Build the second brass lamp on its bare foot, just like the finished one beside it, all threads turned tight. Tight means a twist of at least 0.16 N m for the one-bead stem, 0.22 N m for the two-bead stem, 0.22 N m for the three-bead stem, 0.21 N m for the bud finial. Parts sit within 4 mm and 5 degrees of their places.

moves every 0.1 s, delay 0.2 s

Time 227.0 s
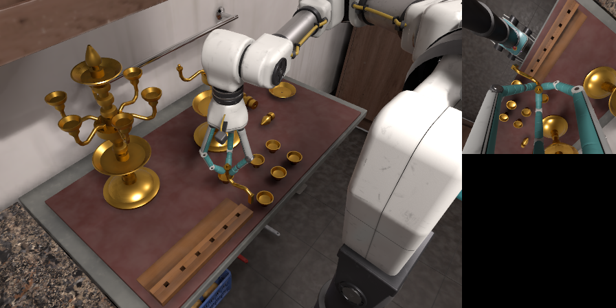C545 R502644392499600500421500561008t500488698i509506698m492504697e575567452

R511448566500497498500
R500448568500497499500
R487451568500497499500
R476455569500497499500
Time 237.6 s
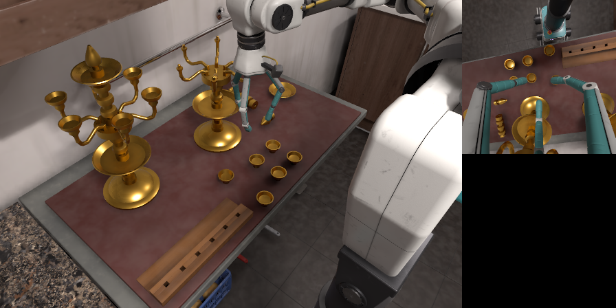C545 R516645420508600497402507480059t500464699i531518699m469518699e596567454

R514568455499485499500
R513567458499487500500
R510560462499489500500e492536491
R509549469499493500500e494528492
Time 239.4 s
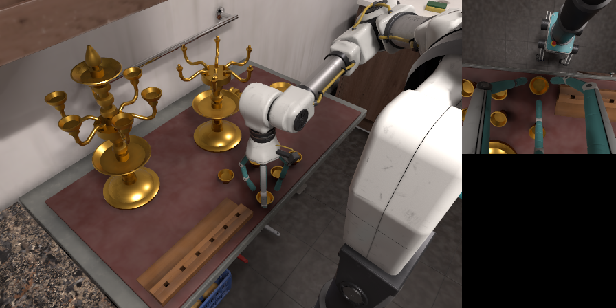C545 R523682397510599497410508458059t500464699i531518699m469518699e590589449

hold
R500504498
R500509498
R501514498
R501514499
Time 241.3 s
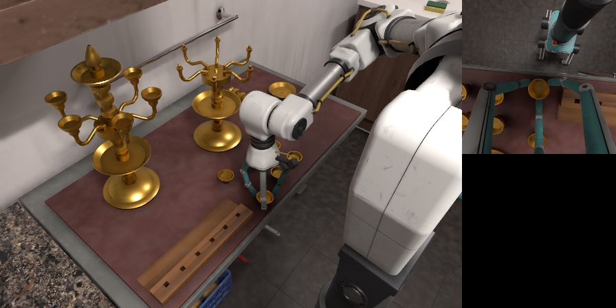C545 R524687397510599497410508458041t500473699i523513699m477513699e590592448

Rt500516496i481489494m519489494
Rt500520494i476486491m523486491
Rt500518495i477485492m523486492
R499492500i478485492
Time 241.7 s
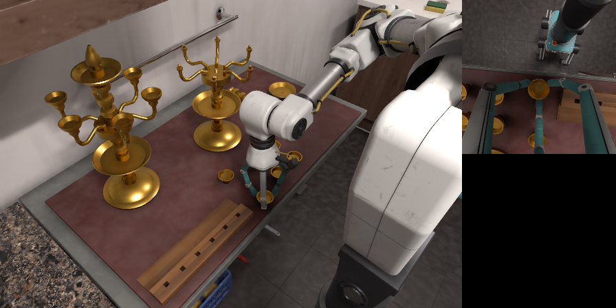C545 R524687397510599497410508458038t500475698i521514699m478513699e590592448

R497479502m522486492
R494462509500501500500i479486492
R491446517500503500500
R488434526501506501500e510460511
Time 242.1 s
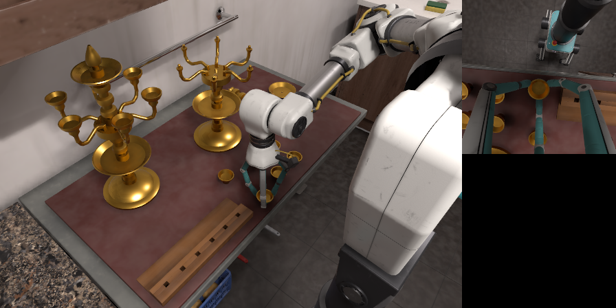C545 R523684398510599497410508458038t500475698i521513699m478513699e590589449

R487427531501508501500e512455511
R486425534501510501500
R486425535500511500500t500517495i479485492m521486492
R486425537500512500500
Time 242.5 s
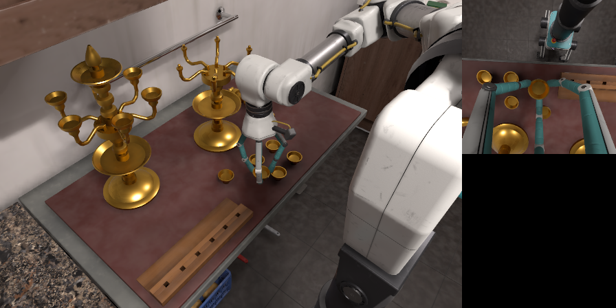C545 R520666406509600497408507463038t500475698i521513699m478513699e592579452

R485426540500512501500
R486428543501513501500
R487430545501514501500e509465502
R488432549501515501500
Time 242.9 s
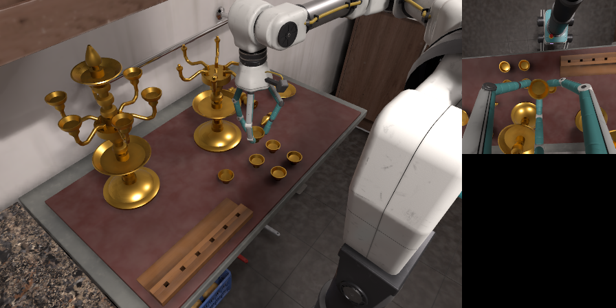C545 R514639420507600496403506477038t500475698i521513699m478513699e596564454

R490435553500517502500
R495442557500518502500
R500450560500519502500
R504463555501516502500
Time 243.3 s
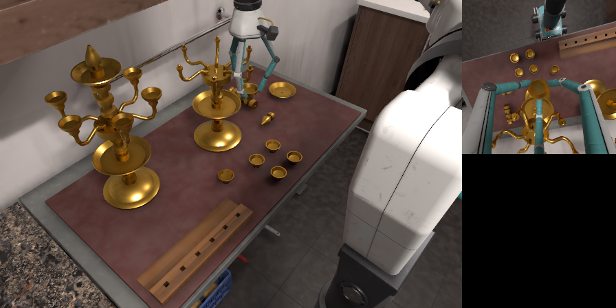C545 R510617437504600495400504494038t500475698i521513699m478513699e598554454

R506478543501511501500
R505489528501506501500
R504496514t500518495i478484491m521485492
hold
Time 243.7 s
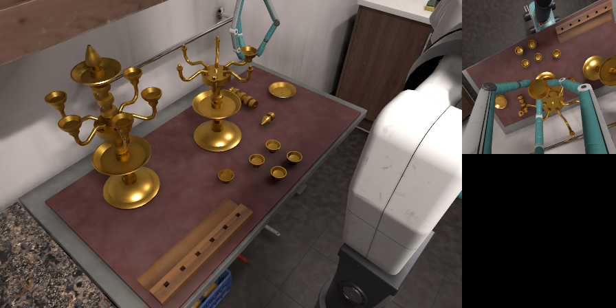C545 R511606454502600495401502511038t500475698i521513699m478513699e600551453

hold
hold
hold
hold
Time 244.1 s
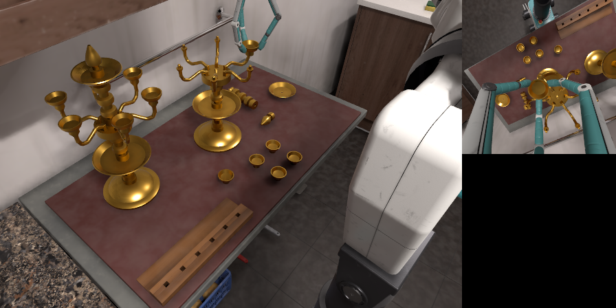C545 R512606457501600495401502513038t500475698i521513699m478513699e601551453

hold
hold
hold
R499498497
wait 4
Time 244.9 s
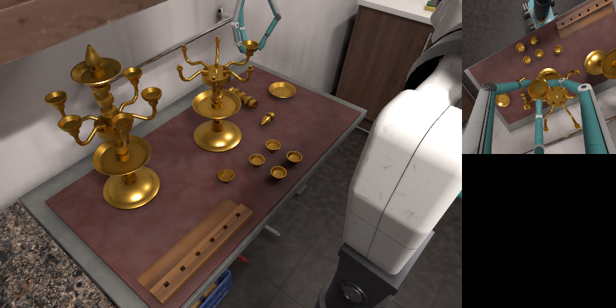C545 R512606457501600495401502512038t500475698i521513699m478513699e600551453

R501500497
R501501496i479483492m521485492
R501503494
R501503493501501501500
R501504492
R501504493
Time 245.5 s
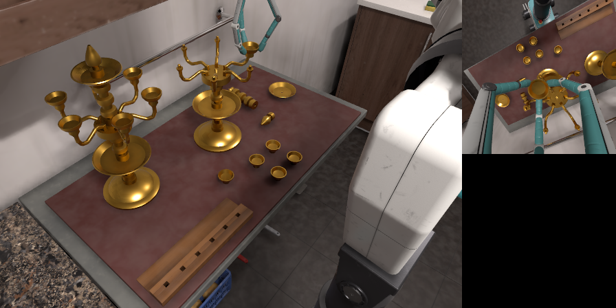C545 R512607456501600495401502512038t500474698i521512699m478513699e601552453

R501504493
R501504493500500501500
R501504493
R502504493
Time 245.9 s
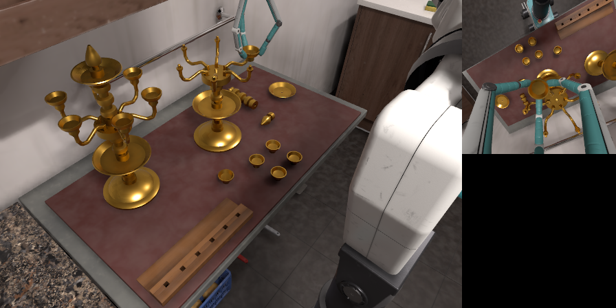C545 R512609454500600496401501513038t500474698i521512699m478513699e602553453

R502504493
R501504495
R500504496
R499505498
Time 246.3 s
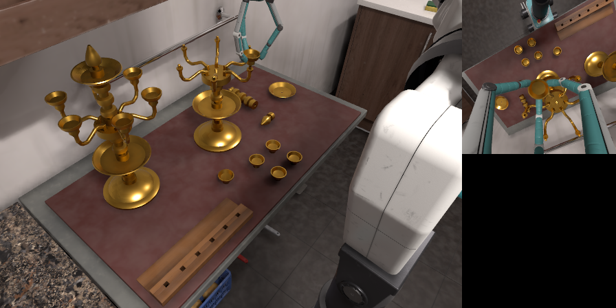C545 R513610452499600496401500513038t500474698i521512699m478513699e603553453

R499505498
R499505498
R500504498
R500505498m521484492
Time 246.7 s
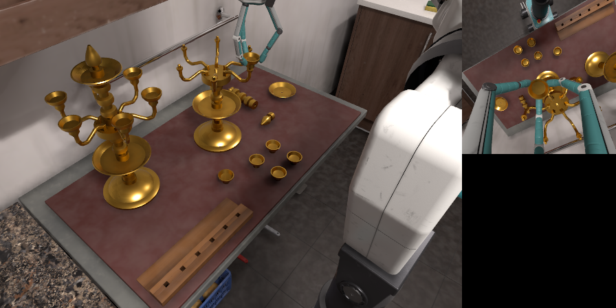C545 R513612452500600496401500513038t500474698i521512699m478513699e603554453

R500504499
hold
hold
hold
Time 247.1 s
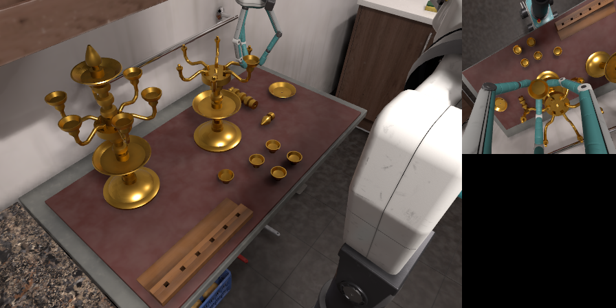C545 R513614452499600496401500513038t500474698i521512699m478512699e603555453

hold
hold
R500499498
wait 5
R500499498
Rt500512497i486489495m513489495
Rt500503499i497497499m503497499
Rt500499500i501500500m499500500
Rt500499500i501501500m499501500
